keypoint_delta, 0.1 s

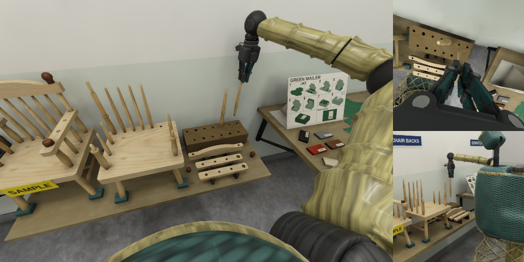R 245 329 760, 0 100 1, 97 0 24, 9. Base. Head -24 43. Camera 779, 0 68 73, 100 0 0

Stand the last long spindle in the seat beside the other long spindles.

R460473476508499500491499496 B500500500 E500500
